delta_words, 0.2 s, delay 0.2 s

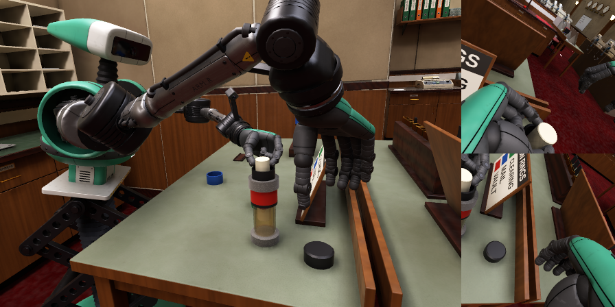R 115 156 356, -1 100 1, 70 0 71, 70, tips 15 5 124, 21 89 125, 4 89 125, -13 90 122, -27 92 108. L 60 184 572, -17 32 -93, -99 -1 17, 15, tips 15 -25 124, 15 -65 125, 7 -45 63, -10 -42 56, -22 -42 51. Base. Camera 1171, -2 27 96, 100 6 0

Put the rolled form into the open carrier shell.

R right 1 down 6 away 6 ccw 2 close 2t500501500i499499500m500500500r500499500l500499501 L right 1 up 1 away 1 close 15t501488497i502513497m500500500r500501500l500500500 B500500500
